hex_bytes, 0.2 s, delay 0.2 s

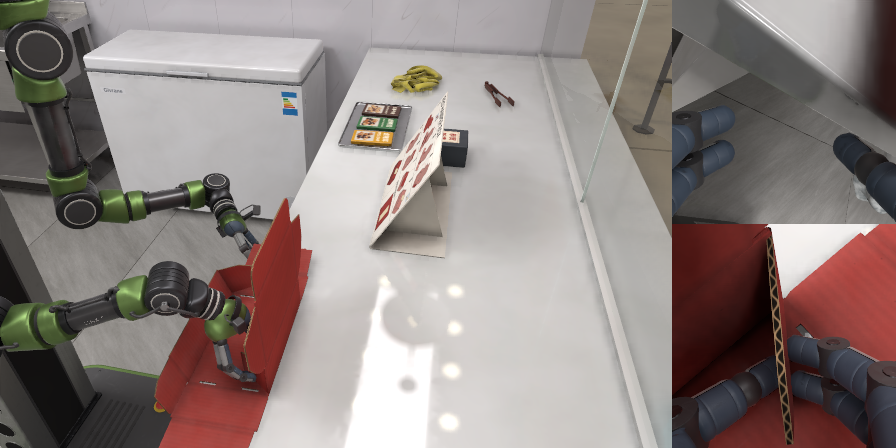R -175 839 654, 38 84 -39, -73 1 -68, 0, tips 0 -6 141, 12 9 145, -12 9 143. L -218 897 1051, 54 69 -48, 1 -58 -82, 60, tips 0 39 145, 12 -38 147, -12 -38 146. Base. Camera 1661, -1 60 80, 100 1 0

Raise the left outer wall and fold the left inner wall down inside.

7FF7FB802800800800FFF80080080080080080080080080088693B7747817257C885D800800800800800800800800800800800800
